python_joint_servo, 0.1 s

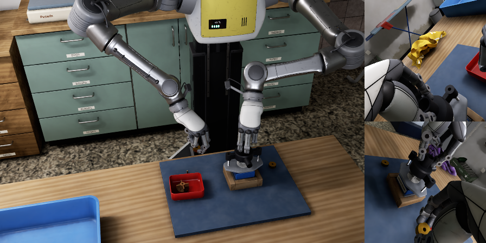R joints 85 66 -109 114 -133 25 -125, 533 -194 125, 0 0 -100, 78 63 0, 17, tips 16 33 133, 26 64 135, 7 68 135, -11 47 60. L joints 69 32 -84 111 33 -75 85, 603 -50 167, 0 0 -100, -95 31 0, 18, tips 16 -33 134, 26 -68 136, 6 -68 135, -12 -47 60. Torso joints 741. Base. Camera 1642 -366 1061, -80 9 -59, 13 99 -3
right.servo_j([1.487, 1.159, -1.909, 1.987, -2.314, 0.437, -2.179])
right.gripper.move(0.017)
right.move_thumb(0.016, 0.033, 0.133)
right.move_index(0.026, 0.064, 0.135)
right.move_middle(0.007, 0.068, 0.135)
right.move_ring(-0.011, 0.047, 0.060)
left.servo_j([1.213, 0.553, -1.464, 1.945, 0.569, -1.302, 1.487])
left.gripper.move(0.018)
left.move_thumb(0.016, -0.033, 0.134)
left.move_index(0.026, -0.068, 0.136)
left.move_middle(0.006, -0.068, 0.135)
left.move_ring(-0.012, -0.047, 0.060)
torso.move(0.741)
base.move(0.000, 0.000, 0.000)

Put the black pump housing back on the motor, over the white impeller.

right.gripper.move(0.001)
right.move_thumb(0.014, 0.059, 0.123)
right.move_index(0.024, 0.053, 0.131)
right.move_middle(0.006, 0.052, 0.127)
left.servo_j([1.200, 0.549, -1.471, 1.933, 0.553, -1.293, 1.485])
left.gripper.move(0.003)
left.move_thumb(0.017, -0.063, 0.122)
left.move_index(0.024, -0.051, 0.130)
left.move_middle(0.006, -0.054, 0.128)
base.move(0.000, 0.000, 0.001)
